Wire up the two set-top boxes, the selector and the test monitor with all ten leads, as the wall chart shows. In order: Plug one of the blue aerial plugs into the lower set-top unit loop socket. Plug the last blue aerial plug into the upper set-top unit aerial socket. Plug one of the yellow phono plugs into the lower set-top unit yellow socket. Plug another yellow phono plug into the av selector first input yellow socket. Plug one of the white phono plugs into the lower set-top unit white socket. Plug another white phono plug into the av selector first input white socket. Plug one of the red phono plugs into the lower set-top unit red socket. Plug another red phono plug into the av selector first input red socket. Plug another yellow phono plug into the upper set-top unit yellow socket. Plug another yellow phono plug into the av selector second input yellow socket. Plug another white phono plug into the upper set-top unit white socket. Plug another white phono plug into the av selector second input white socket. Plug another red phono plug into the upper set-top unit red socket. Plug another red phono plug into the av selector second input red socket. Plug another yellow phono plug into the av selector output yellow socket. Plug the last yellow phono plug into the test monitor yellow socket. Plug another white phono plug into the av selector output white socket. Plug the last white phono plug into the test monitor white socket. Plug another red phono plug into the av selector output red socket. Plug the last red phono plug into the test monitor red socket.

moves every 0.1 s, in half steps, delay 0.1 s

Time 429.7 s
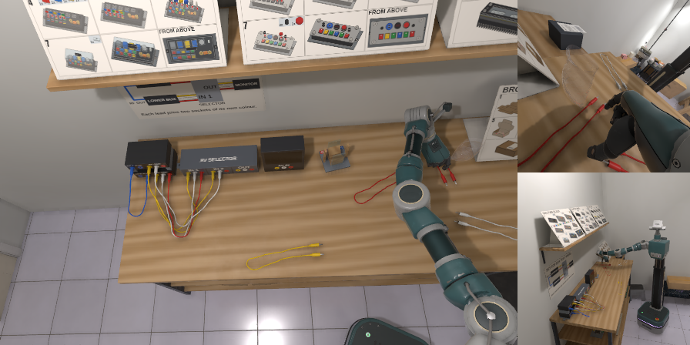C565 R630803398522597513549500413055t515499624i515594625m506543574r490540566l478540559e579745335

B544517499
B546518499
B542516500
B533513500
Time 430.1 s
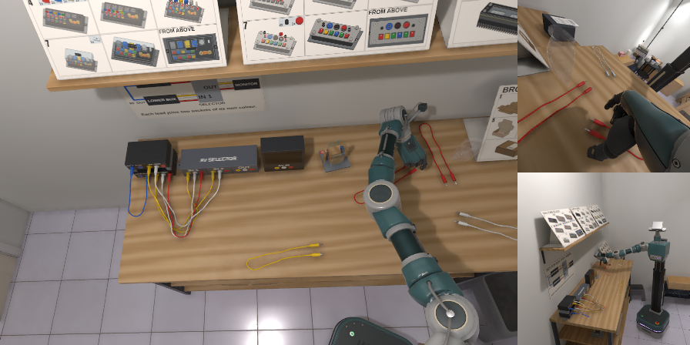C565 R608803399522597513549500413055t515499624i515594625m506543574r490540566l478540559e559745336

B521508500
hold
hold
hold
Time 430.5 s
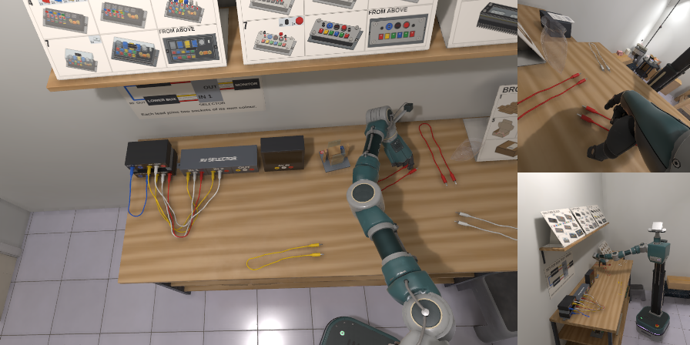C565 R604803399522597513549500413055t515499624i515594625m506543574r490540566l478540559e554745336

hold
hold
hold
hold
